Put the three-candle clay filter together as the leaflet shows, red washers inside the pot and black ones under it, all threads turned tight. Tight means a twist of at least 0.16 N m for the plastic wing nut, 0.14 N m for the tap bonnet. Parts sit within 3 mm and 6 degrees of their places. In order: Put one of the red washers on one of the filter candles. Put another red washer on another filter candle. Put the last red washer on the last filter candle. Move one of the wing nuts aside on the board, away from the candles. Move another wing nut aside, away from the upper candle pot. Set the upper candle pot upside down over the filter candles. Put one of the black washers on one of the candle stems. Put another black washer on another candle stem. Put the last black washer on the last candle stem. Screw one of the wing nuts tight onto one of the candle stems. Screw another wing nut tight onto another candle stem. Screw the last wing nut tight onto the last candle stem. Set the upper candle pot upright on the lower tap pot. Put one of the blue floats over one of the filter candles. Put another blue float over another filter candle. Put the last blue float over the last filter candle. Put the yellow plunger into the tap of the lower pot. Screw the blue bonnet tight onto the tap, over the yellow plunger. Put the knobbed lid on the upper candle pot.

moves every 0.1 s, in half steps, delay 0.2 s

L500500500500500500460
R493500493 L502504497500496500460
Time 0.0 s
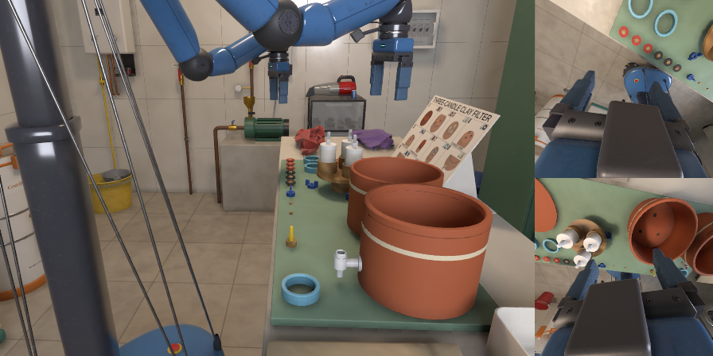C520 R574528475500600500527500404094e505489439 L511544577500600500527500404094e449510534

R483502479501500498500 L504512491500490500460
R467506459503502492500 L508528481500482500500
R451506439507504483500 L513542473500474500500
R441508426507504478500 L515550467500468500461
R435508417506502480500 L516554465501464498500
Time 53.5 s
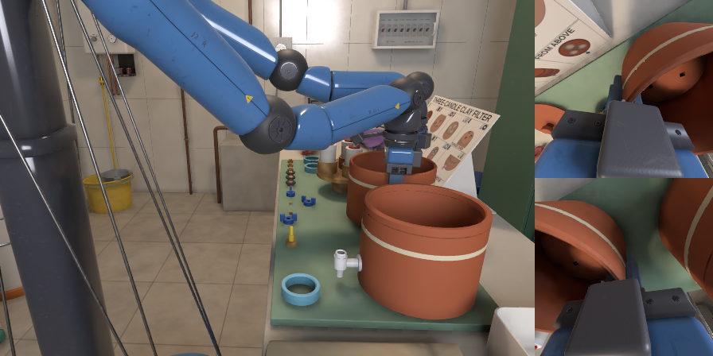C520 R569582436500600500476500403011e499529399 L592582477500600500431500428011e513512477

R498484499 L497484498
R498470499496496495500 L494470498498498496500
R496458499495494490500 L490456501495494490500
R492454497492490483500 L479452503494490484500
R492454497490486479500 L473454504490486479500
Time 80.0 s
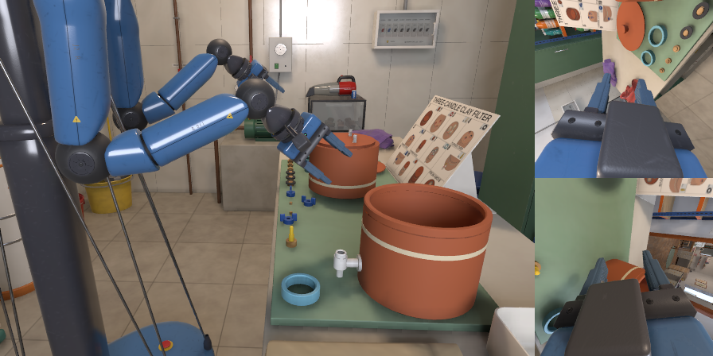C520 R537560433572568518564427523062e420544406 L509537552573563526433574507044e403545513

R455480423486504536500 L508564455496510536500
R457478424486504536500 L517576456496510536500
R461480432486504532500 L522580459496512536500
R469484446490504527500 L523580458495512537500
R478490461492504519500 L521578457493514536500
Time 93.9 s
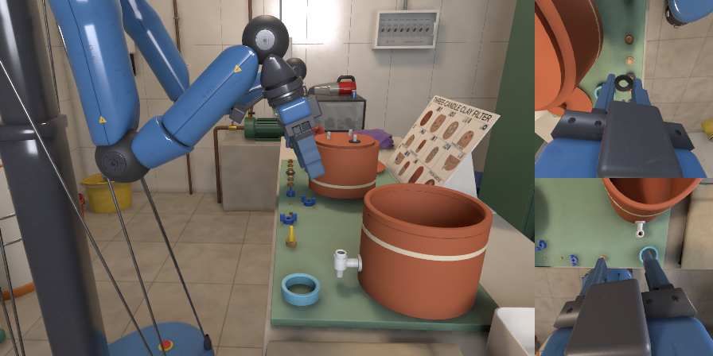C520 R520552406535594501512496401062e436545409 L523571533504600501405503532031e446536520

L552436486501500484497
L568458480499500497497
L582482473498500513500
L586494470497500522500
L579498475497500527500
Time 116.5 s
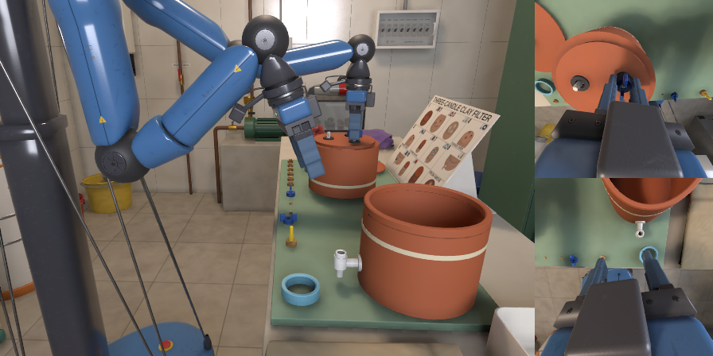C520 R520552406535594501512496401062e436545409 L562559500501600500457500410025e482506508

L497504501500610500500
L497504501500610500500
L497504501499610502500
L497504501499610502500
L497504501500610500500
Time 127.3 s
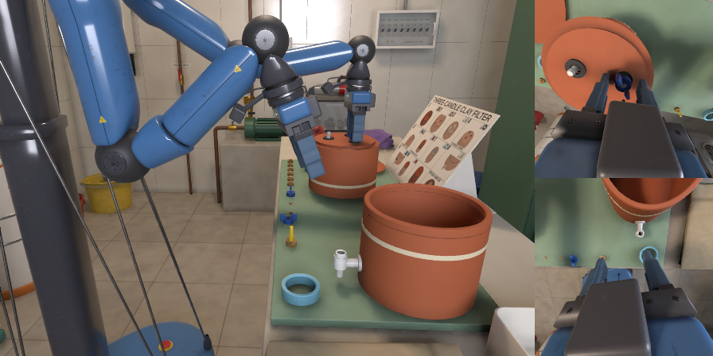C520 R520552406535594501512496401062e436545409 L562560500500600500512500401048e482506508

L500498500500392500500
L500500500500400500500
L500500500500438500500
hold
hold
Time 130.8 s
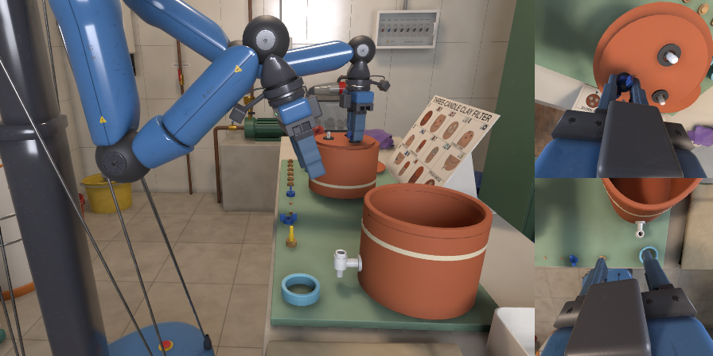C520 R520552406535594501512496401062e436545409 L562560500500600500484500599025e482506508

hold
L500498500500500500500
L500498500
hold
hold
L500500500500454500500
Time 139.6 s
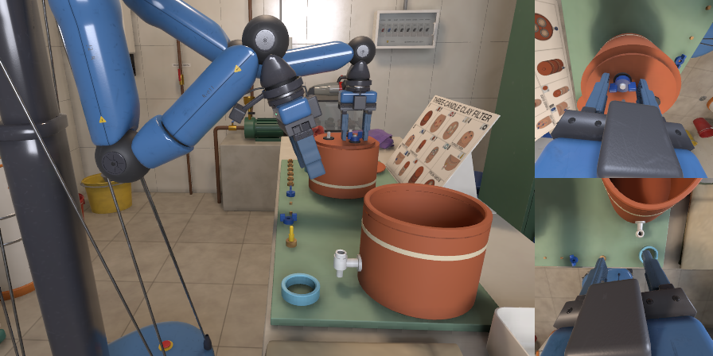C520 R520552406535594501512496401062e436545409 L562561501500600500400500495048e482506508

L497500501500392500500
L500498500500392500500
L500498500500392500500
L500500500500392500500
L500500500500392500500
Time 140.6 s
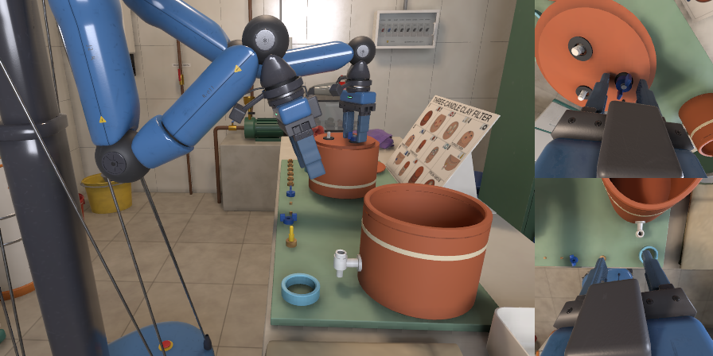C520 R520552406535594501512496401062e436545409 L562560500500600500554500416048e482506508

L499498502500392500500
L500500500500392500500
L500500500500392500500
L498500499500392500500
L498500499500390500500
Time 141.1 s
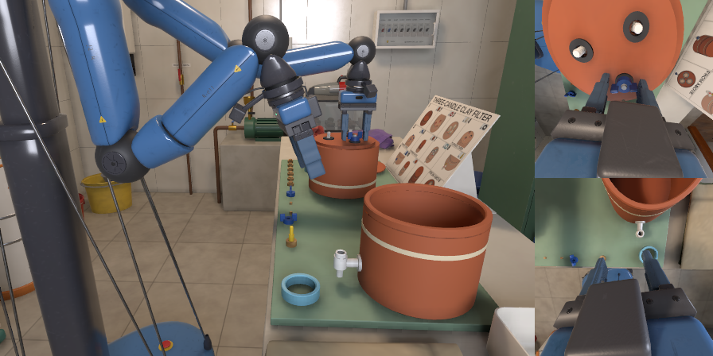C520 R520552406535594501512496401062e436545409 L562561501500600500600500504048e482506508

L500500500500390500500
L500498500500392500500
L500498500500400500500
L500500500500438500500
hold
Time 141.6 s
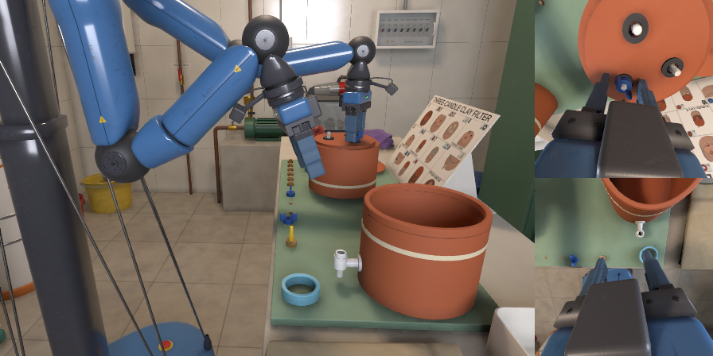C520 R520552406535594501512496401062e436545409 L562560500500600500547500588048e482506508

hold
L500498500501500498472
hold
hold
hold
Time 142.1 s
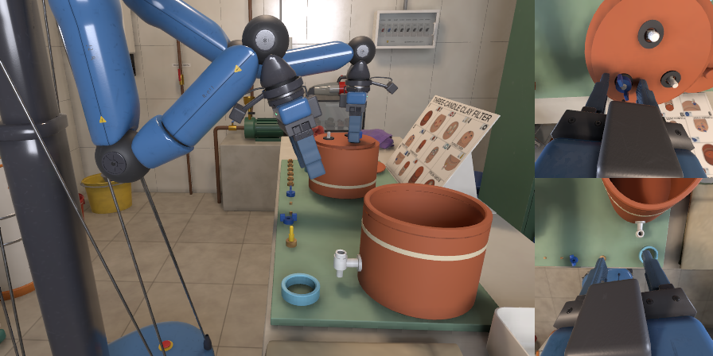C520 R520552406535594501512496401062e436545409 L562560500500600500531500595048e482506508

hold
hold
L498500499500508500500
L498500499500544500493
L498500499500584500504
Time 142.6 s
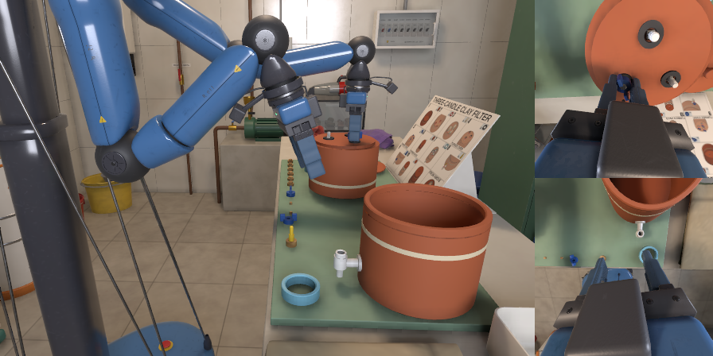C520 R520552406535594501512496401062e436545409 L562560500500600500532500595025e482506508

L498500499500600500500
L498500499502602501500
L498500499502602501500
L498500499500604500500
L498500499499604502500
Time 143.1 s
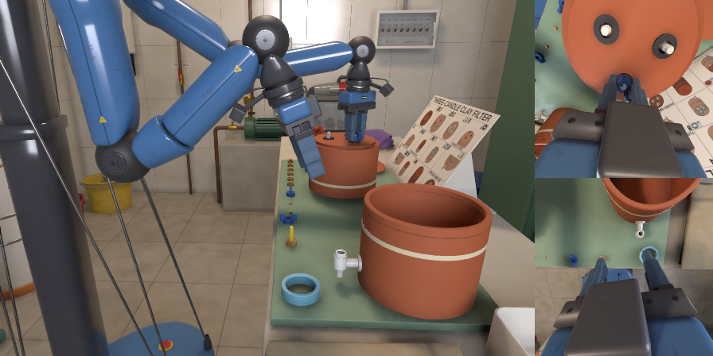C520 R520552406535594501512496401062e436545409 L562561501500600501591499542025e482506508

L498500499499604502500
L498500499500604500500
L497500498500604500500
L497500498500604500500
L496500499499602502500
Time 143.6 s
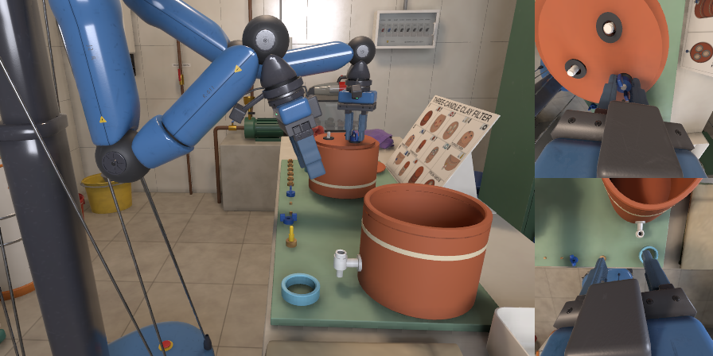C520 R520552406535594501512496401062e436545409 L562561501501600500584500446025e482506508

L496500499499602502500
L496500499500604500500
L496500499500604500500
L497500501502604501500
L497500501502604501500
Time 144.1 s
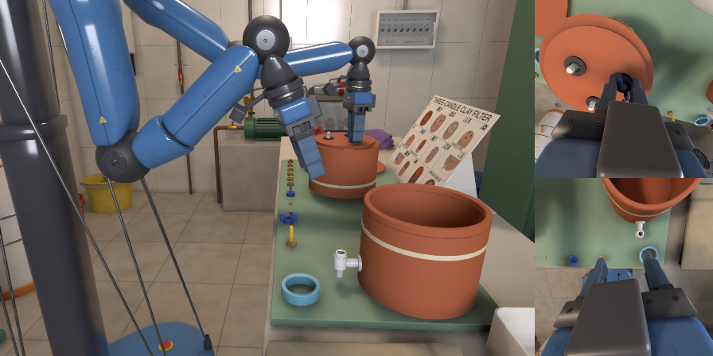C520 R520552406535594501512496401062e436545409 L562561500501600500501500400025e482506508

L497500501500602500500
L497500501499602502500
L497500501502604501500
L497500501500604500500
L497500501500604500500
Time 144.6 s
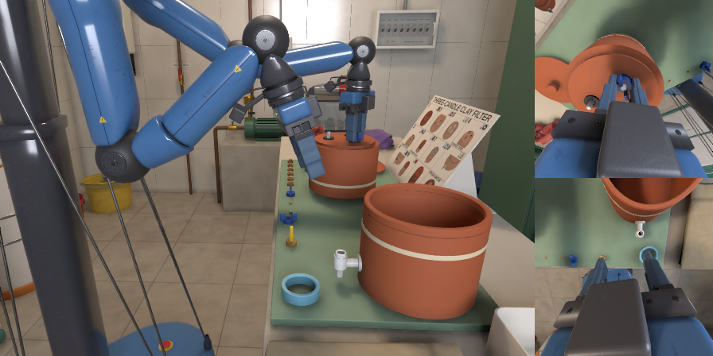C520 R520552406535594501512496401062e436545409 L562561500500600500417500445025e482506508

L497500501500602500500
L497500501502602501500
L497500501502604501500
L499500502499604502500
L499500502499604502500
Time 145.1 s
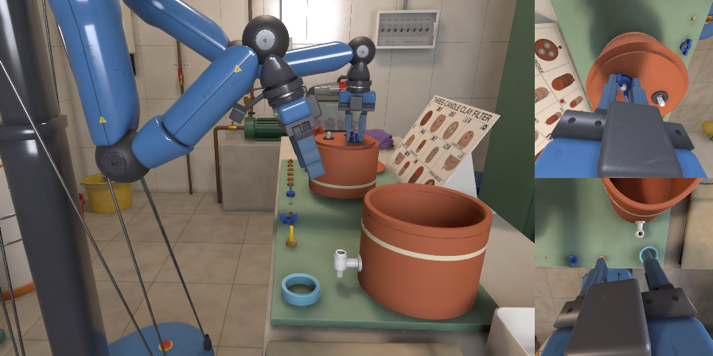C520 R520552406535594501512496401062e436545409 L562561500500600500408500539025e482506508

L499500502500596500523
L499500502500558500500
L500500500500520500500
L500498500
hold
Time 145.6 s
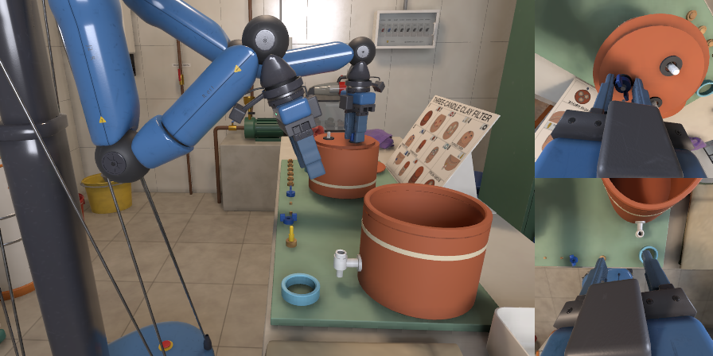C520 R520552406535594501512496401062e436545409 L562561501500600500461500592041e482506508

hold
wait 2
L500500500500454500500
L500500500500406500500
L500500500500392500500
L498500499500392500500
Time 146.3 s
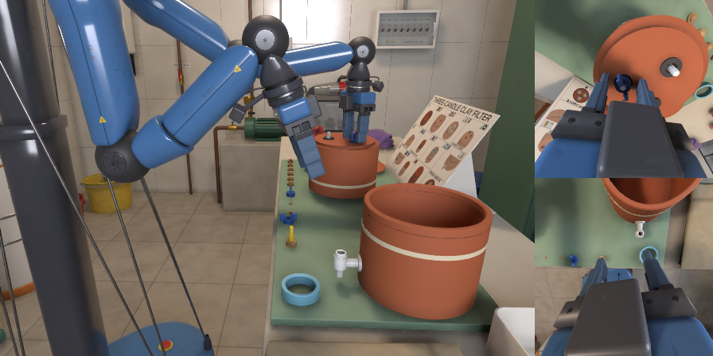C520 R520552406535594501512496401062e436545409 L562561500500600500448500585048e482506508

L498498499500392500500
L500498500500392500500
L500500500500392500500
L500500500500392500500
L500500500500392500500
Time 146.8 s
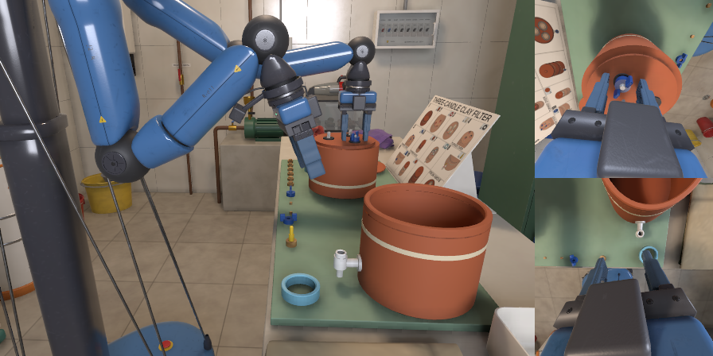C520 R520552406535594501512496401062e436545409 L562561500500600500400500498048e482506508

L500500500500392500500
L500500500499392502500
L500498500499392502500
L499498502500392500500
L497500501500392500500
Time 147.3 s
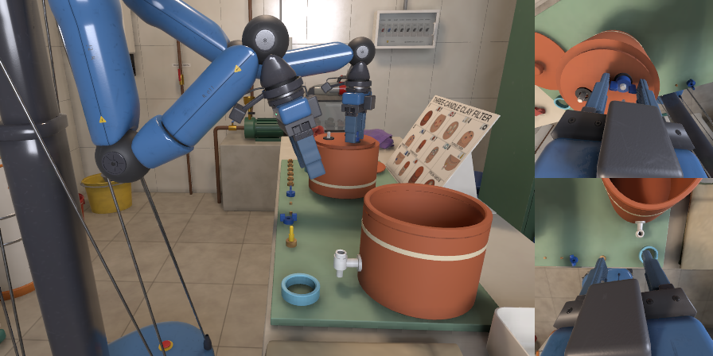C520 R520552406535594501512496401062e436545409 L562561500500600500451500413048e482506508

L498500499500392500500
L500498500500392500500
L500498500500392500500
L500500500500392500500
L500500500500392500500
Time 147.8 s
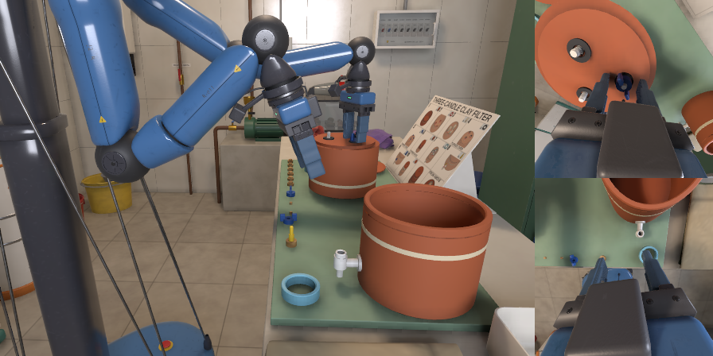C520 R520552406535594501512496401062e436545409 L562561500500600500551500414048e482506508

L500500500500400500500
L500500500500438500500
hold
hold
L500498500500500500472
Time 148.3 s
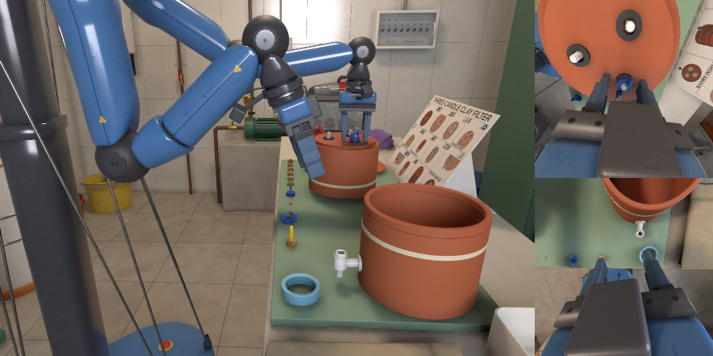C520 R520552406535594501512496401062e436545409 L562561500500600500599500485048e482506508

hold
hold
hold
hold
hold
hold
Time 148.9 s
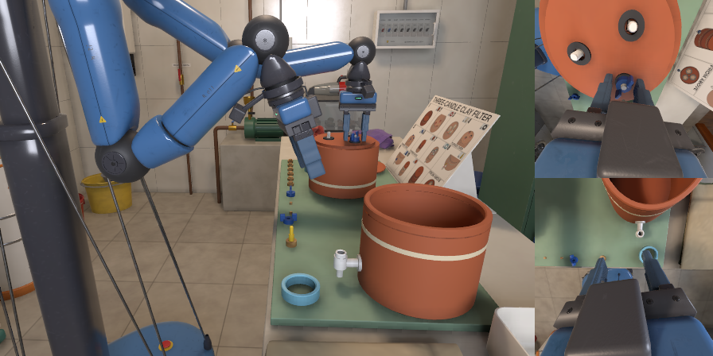C520 R520552406535594501512496401062e436545409 L562561500500600500599500486031e482506508

L497500501
L497500501500506500493
L497500501500538500504
L498500499500572500500
L498500499500586500500
L498500499500588500500
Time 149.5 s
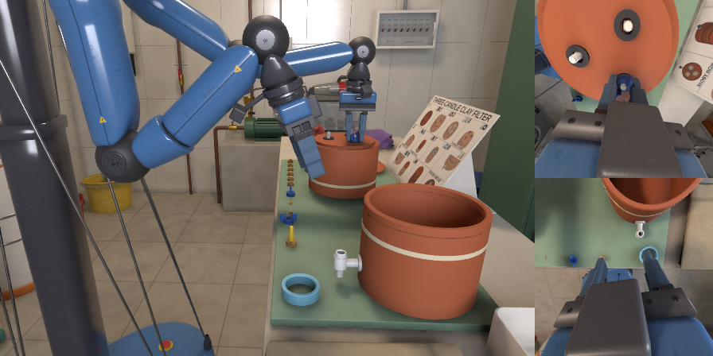C520 R520552406535594501512496401062e436545409 L562561500500600500597500474025e482506508

L497500501500590500500
L497500501500588500500
L497500501500588500500
L497500501499590502500
L500498500499590502500
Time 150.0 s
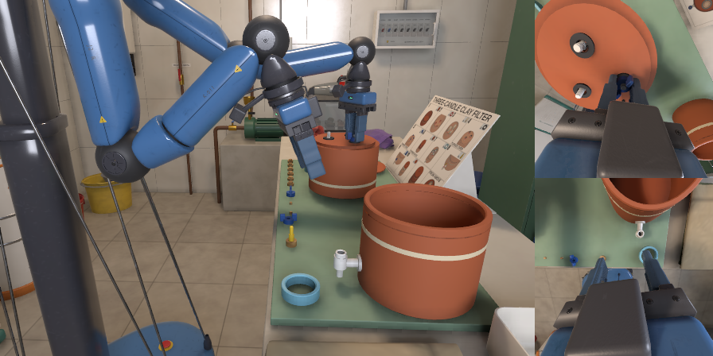C520 R520552406535594501512496401062e436545409 L562561500500600500545500411025e482506508

L500498500500584500523
L500498500501552498500
L500500500500518500500
hold
hold
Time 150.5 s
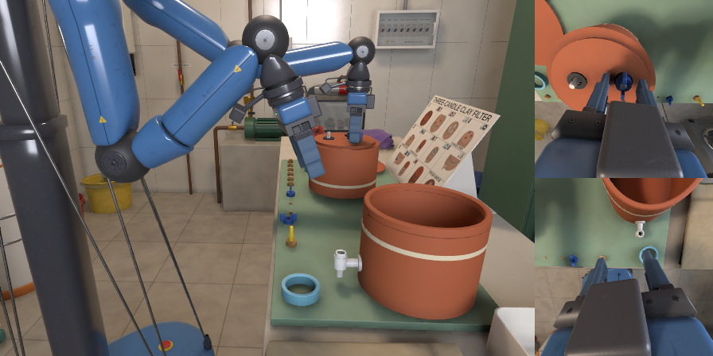C520 R520552406535594501512496401062e436545409 L562561501500600500474500404048e482506508

hold
L500488500
L496474499500498500500
L484462499500494500500
L467458500500488500500
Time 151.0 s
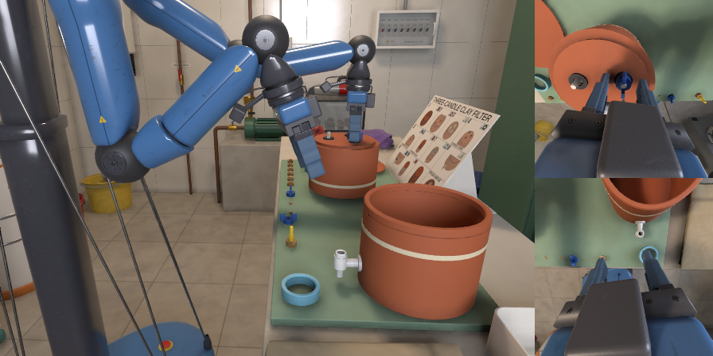C520 R520552406535594501512496401062e436545409 L562559500500600500473500404048e482506508

L450464500501480496500
L439474498498474492500
L439482498497472483500
L443486499495474475500
L442488498493474474500
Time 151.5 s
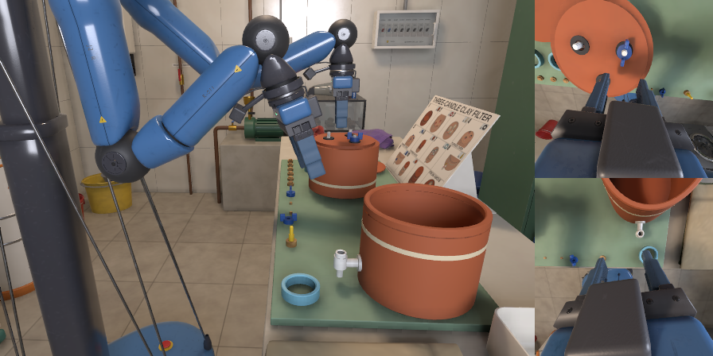C520 R520552406535594501512496401062e436545409 L550550500506600499489500401048e474516508

L437488497491472477500
L432494498490470482500
L429506499490468489500
L440530501490466501500
L454550501491466511500
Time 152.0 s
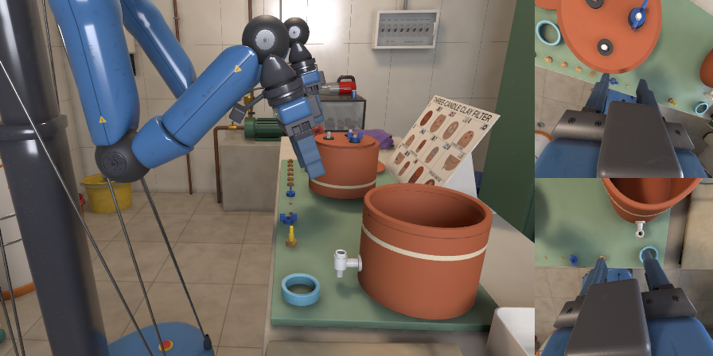C520 R520552406535594501512496401062e436545409 L533547500528596497516492402048e452533509

L468564501494468520500
L477570499498472525500
L481570500500472526500
L483570501500472526500
L483572501500470519500
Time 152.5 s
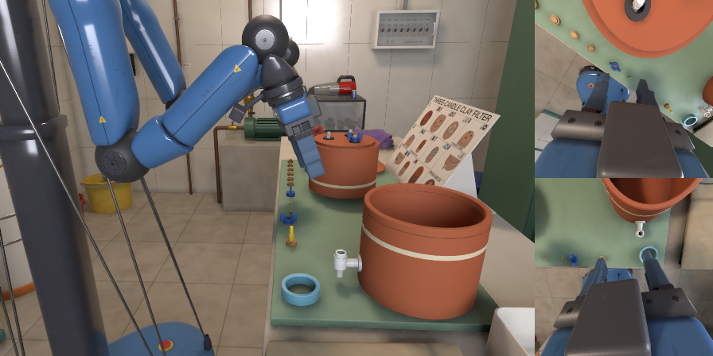C520 R520552406535594501512496401062e436545409 L522563500514599499546492412048e442538510

L483578501501468513500
L484580499500470507500
L488576500499474502500
L493558500500482500500
L494538501500484500500
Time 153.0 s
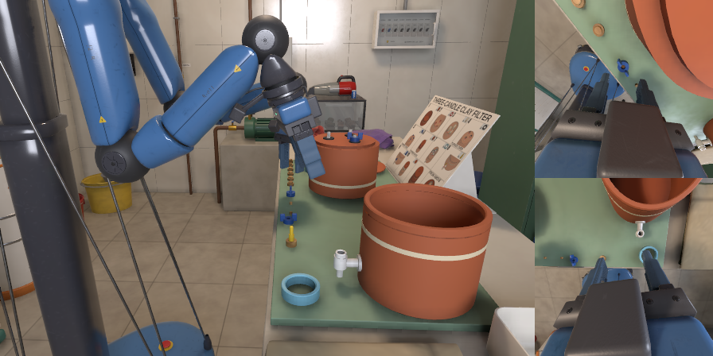C520 R520552406535594501512496401062e436545409 L518584500500600500570500429048e440539510

L497518501500456500500
L500504500500424500500
L500498500501412498500
L500498500501416498500
L500500500500448500500
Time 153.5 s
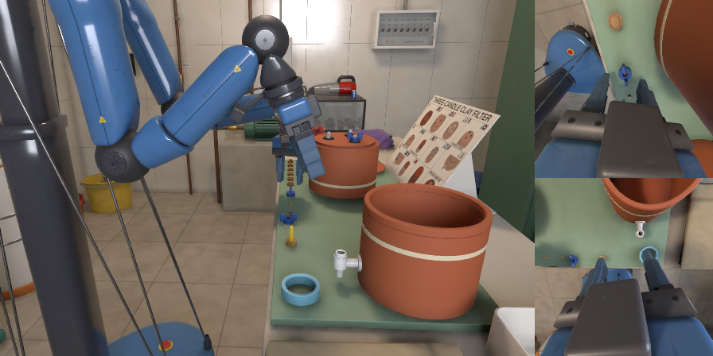C520 R520552406535594501512496401062e436545409 L517592500500600500594500467048e438539510

hold
L500498500500498500500
hold
L498502499
L500512500500502500500
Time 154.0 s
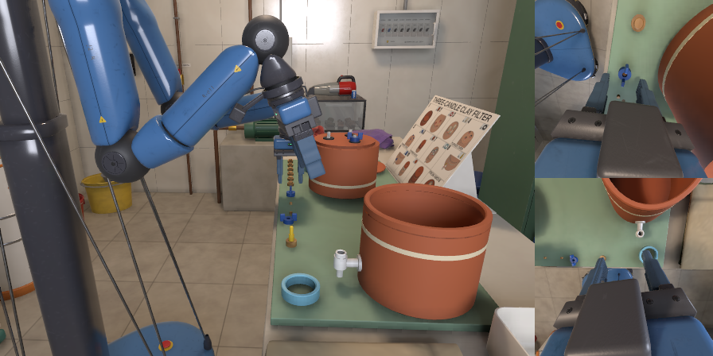C520 R520552406535594501512496401062e436545409 L517591500500600500600500498048e438540510

L501524498498504499500
L503534499498504499500
L503540499500504500500
L503532499
L500518500
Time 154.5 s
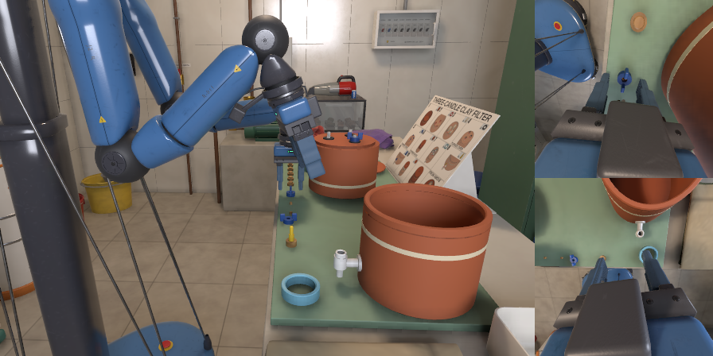C520 R520552406535594501512496401062e436545409 L517598500500600500600500496048e438540510

L500508500
hold
hold
L500498500500502500473
hold
hold
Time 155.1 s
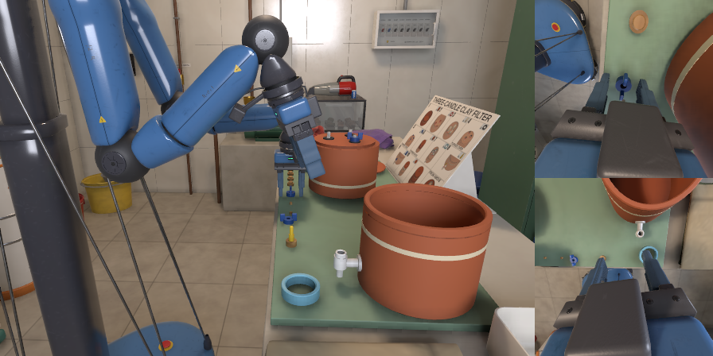C520 R520552406535594501512496401062e436545409 L518602500500600500600500495048e438539510

hold
hold
hold
L498498499500500500493
L498490499500498500504
L499476502
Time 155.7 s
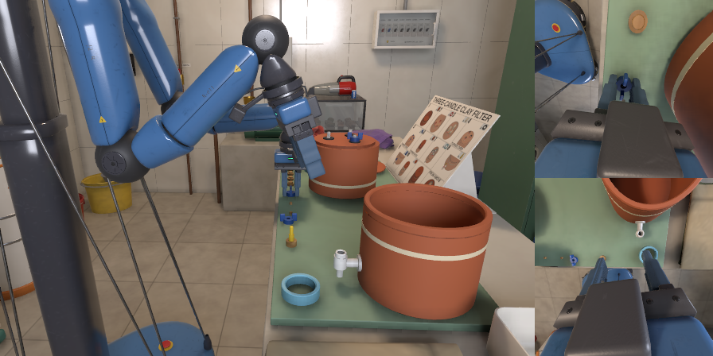C520 R520552406535594501512496401062e436545409 L518601500500600500600500494025e438539510

L498456506500494500500
L496440509500488500500
L493428514500480500500
L490420522500474500500
L489418524499470497500
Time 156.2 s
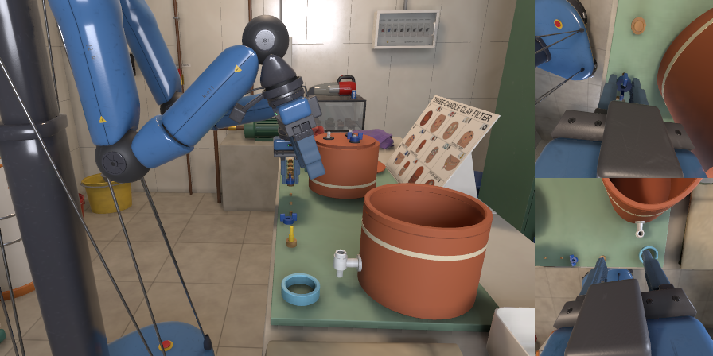C520 R520552406535594501512496401062e436545409 L517590501501600500600499501025e438540511

L491420525499468494500
L493428522497472486500
L496434521497474479500
L497438519496474476500
L500438522495474475500
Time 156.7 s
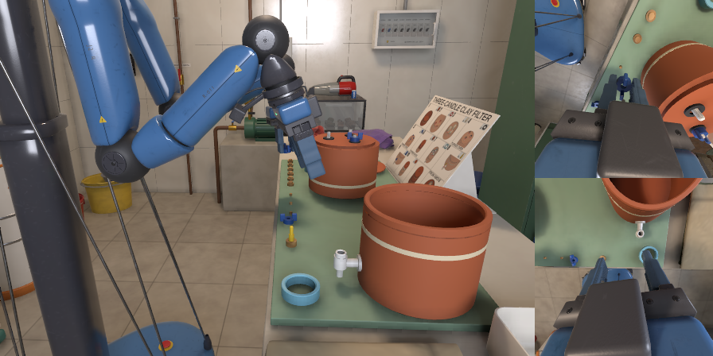C520 R520552406535594501512496401062e436545409 L515569507510600499595491529025e436540513

L506440523495474478500
L517444525495472482500
L537460531493468488500
L556476534493468496500
L570488532494468506500
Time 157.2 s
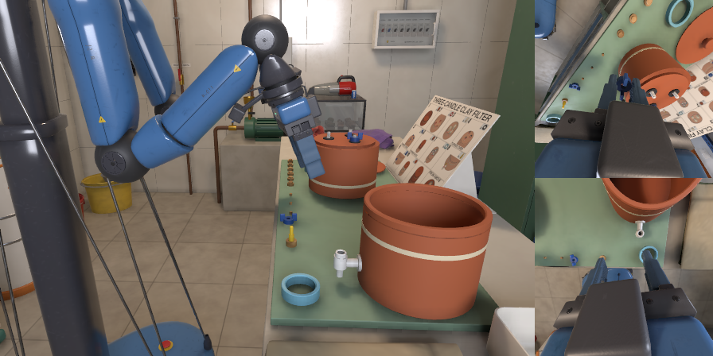C520 R520552406535594501512496401062e436545409 L517552514530595500581475553025e433541514

L578496527492468512500
L577500517493468514500
L574500508493470517500
L569500500495472518500
L566500498496474521500
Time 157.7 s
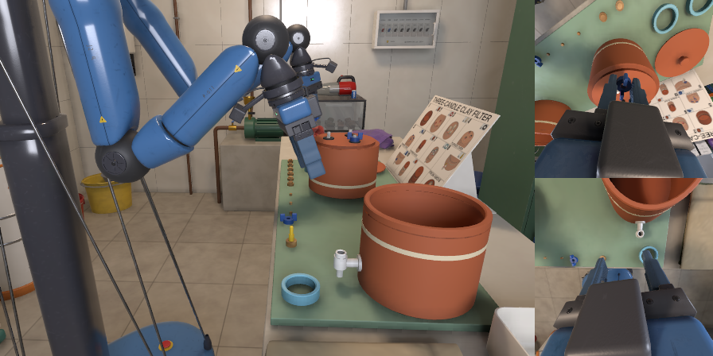C520 R520552406535594501512496401062e436545409 L537550521521598501562486577025e452533517

L563500496496474521500
L561500495497476519500
L560504496498476513500
L557508497499478504500
L541512496501484498500
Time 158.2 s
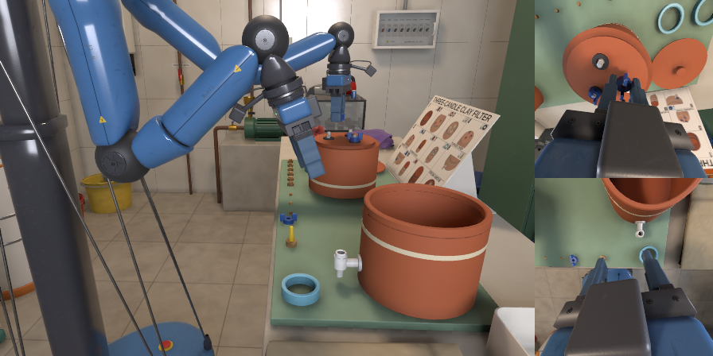C520 R520552406535594501512496401062e436545409 L555551521501600500542500591025e475515517

L524512496501492498500
L508508498
hold
L500500500498500499500
L500500500
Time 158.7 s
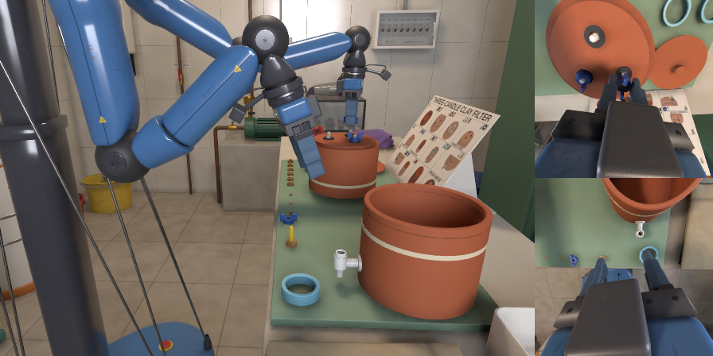C520 R520552406535594501512496401062e436545409 L563553520500600500532500595025e484504517

hold
hold
hold
L500504500
L500510500
L502516501
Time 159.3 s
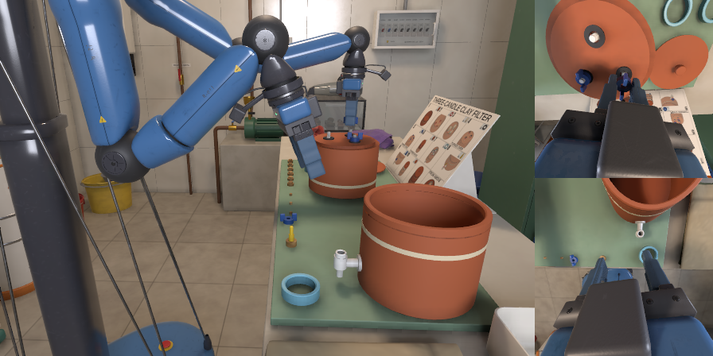C520 R520552406535594501512496401062e436545409 L563554520500600500532500595025e484504517

L500518500503498499500
L500514500
L500510500500500500500
L500506500
hold
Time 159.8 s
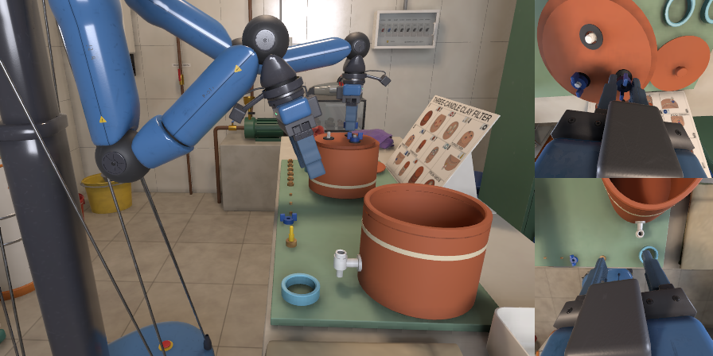C520 R520552406535594501512496401062e436545409 L563558520500600501532499595025e483504517

hold
hold
L498506499
L498514499500508500500
L498510499500546500500
L498506499500586500500
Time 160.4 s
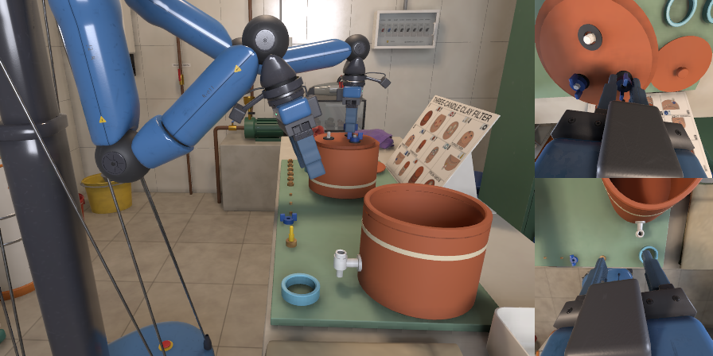C520 R520552406535594501512496401062e436545409 L563559520500600501532499595025e484504517

L498506499500602500500
L500506500500606500500
L500506500500608500500
L498506499500608500500
L498506499500608500500
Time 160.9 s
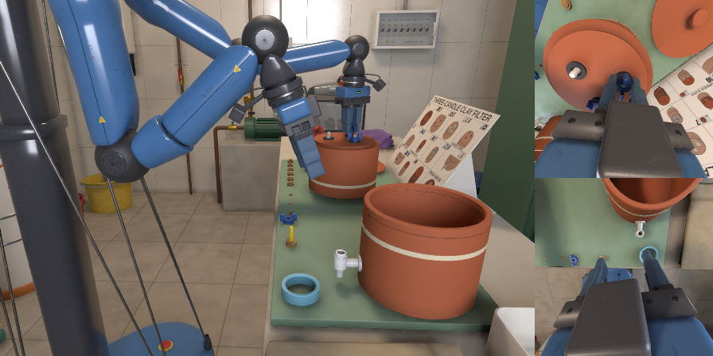C520 R520552406535594501512496401062e436545409 L563559520501600500592499539025e483505517

L500506500499606502500
L500506500499606502500
L498506499500608500500
L498506499500608500500
L498506499500608500500
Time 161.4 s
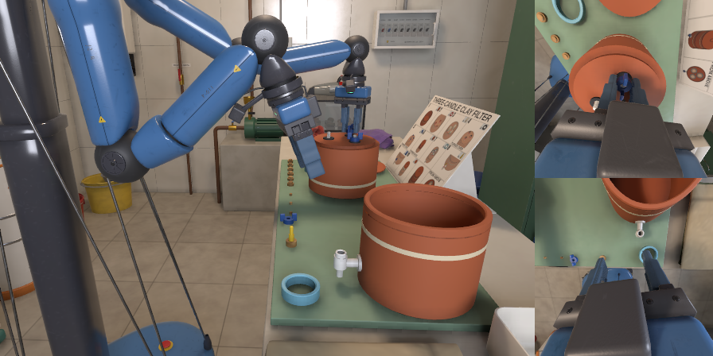C520 R520552406535594501512496401062e436545409 L563559520501600500582499443025e484504517

L498506499500608500500
L499506497500606500500
L499506497499608502500
L498504499499608502500
L498504499500606500500
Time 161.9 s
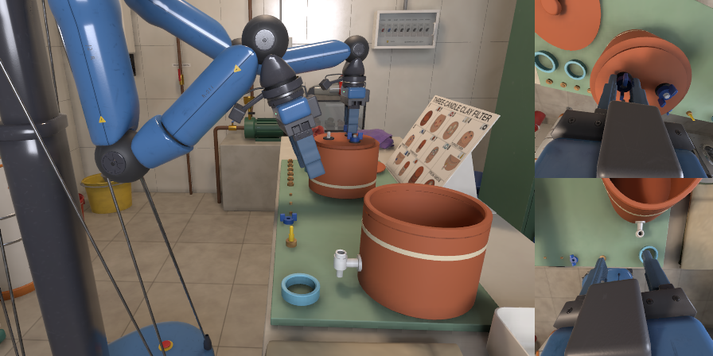C520 R520552406535594501512496401062e436545409 L563559520500600500494500400025e483505517

L498504499500608500500
L498504499500608500500
L498504499500608500500
L498504499500606500500
L499504497500606500500
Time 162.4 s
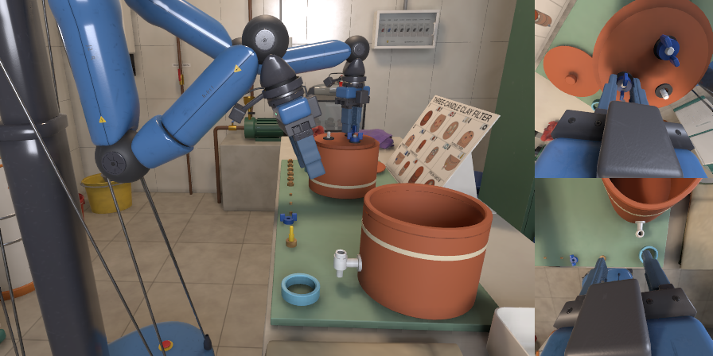C520 R520552406535594501512496401062e436545409 L563559520500600500412500453025e484504517

L499504497500608500500
L498504499500608500500
L498504499500608500500
L498504499500608500500
L498504499500608500500
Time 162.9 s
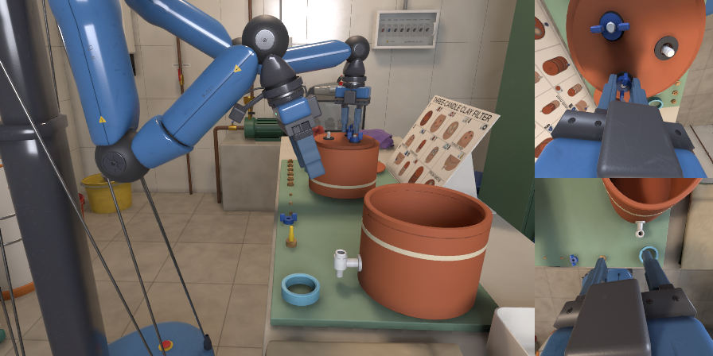C520 R520552406535594501512496401062e436545409 L563560520500600500414500551025e484504517

L498504499499600502523
L498502499499562502500
L498500499500522500500
hold
hold
